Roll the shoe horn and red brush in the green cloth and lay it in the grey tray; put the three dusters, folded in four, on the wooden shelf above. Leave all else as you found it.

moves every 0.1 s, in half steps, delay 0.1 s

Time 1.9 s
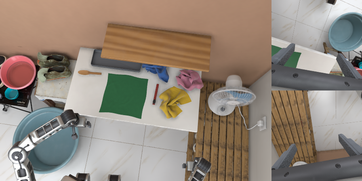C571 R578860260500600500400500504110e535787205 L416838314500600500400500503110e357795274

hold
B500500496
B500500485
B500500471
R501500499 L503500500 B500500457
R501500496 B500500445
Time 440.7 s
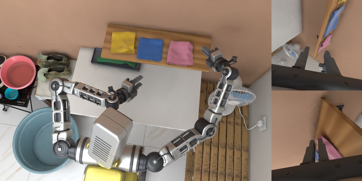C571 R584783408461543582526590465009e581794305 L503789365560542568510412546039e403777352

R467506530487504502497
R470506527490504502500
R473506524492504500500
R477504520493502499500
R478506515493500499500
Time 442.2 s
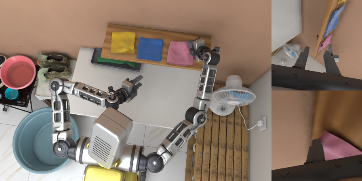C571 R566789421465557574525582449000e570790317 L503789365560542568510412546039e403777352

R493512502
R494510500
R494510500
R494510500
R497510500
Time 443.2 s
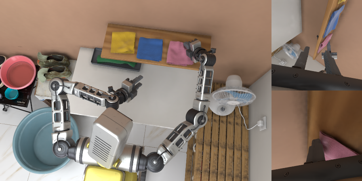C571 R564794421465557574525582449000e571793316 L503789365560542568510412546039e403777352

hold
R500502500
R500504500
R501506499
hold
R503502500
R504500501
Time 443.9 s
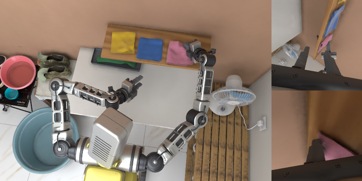C571 R564795421465557574525582449000e572794316 L503789365560542568510412546039e403777352

R506500500
R507500498
R510500498
R511500499
R511500499
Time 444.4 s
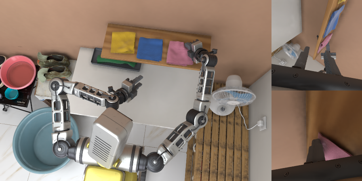C571 R566795421465557574525582449000e572794316 L503789365560542568510412546039e403777352

R511500497
R510500498
R507500498
R503498500
hold
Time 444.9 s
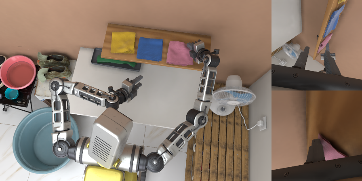C571 R568795420465557574525582449000e572793316 L503789365560542568510412546039e403777352

R500494500
R500488500
R501482499
R504480496
R507478493
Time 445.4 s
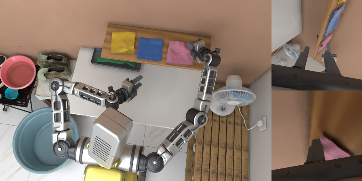C571 R569792420465557574525582449000e571792316 L503789365560542568510412546039e403777352

R509474490
R513470485501500501500
R517468481504500501500
R522470479506500503500
R519472479506500503500
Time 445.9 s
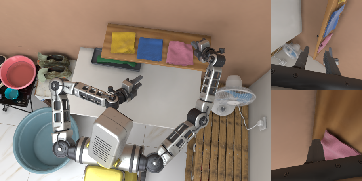C571 R572785416464555576524583451000e572788315 L503789365560542568510412546039e403777352

R513480485
R508488491501500501500
R504494496
hold
hold
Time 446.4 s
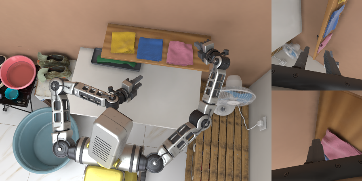C571 R575781413464553577523585452000e574788312 L503789365560542568510412546039e403777352

hold
R501500496
R504498487500500500510
R506494476501502501507
R508490464501504501500
R512488451501504501505
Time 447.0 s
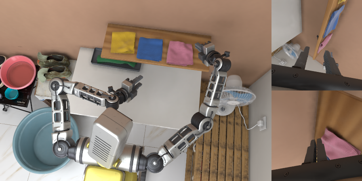C571 R576780410464552577522585453004e577789310 L503789365560542568510412546039e403777352

R513486441503506500511
R511488432503508500500
R508488426501508501506
R501494425501508501500
R497496427501508501506
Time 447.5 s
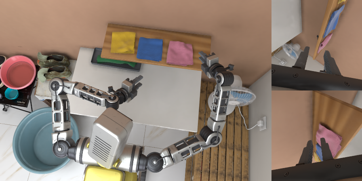C571 R578777390470550581518586453021e588794290 L503789365560542568510412546039e403777352

R491498427501508501500
R489500425501510501505
R487504426501512501500
R487504426501512501505
R487506431503510500500
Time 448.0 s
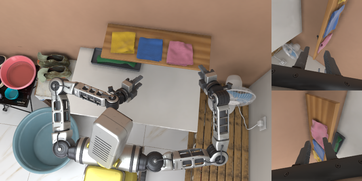C571 R576777372478548585512587453037e593796273 L503789365560542568510412546039e403777352

R487508437503510500500
R488508448501508501500
R490506461500506500503
R493506475500504500500
R495504485500504500500
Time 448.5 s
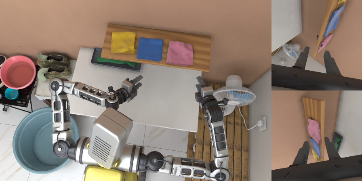C571 R573779358485547587509588454040e593795254 L503789365560542568510412546039e403777352

R498502493
hold
R500500500
hold
hold
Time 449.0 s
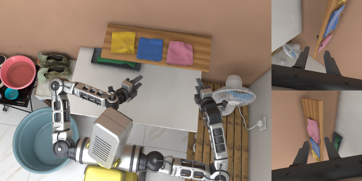C571 R572779357486547587508588454040e592795251 L503789365560542568510412546039e403777352

hold
hold
hold
hold
hold
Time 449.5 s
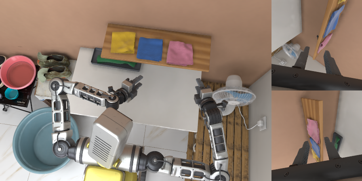C571 R572779357486547587508588454040e592795251 L503789365560542568510412546039e403777352

done
